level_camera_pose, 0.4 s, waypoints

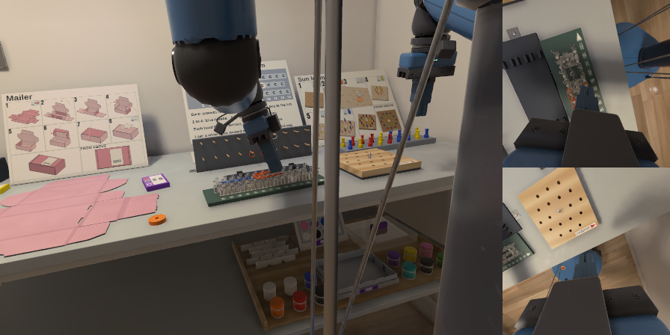R 374 87 649, 0 99 14, 100 0 -2, 2. L 42 192 642, 30 95 -7, -20 -1 -98, 1. Base. Camera 250, -2 28 96, 100 8 0
R594522412500599514600500498002 L510548410530595493480499402001 B500500500

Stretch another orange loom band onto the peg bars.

R594522412500599514600500498006 L510548410545589489478499402005
